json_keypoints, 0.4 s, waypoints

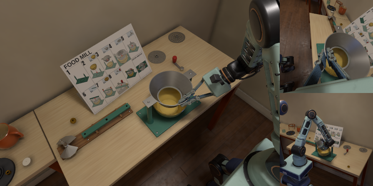R 397 -22 176, 37 68 -63, 89 -5 46, 4. Base. Camera 164 343 850, 48 -31 -82, -64 -76 -8
{"arm": {"points": [351.9, -103.6, 252.4, 385.9, -21.6, 170.7, 407.3, -22.9, 181.8]}, "base": [0.0, 0.0, 0.000]}

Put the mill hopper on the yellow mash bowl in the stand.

{"arm": {"points": [350.3, -103.9, 235.3, 386.8, -22.2, 154.8, 404.5, -23.3, 164.2]}, "base": [0.1, -0.2, 0.000]}
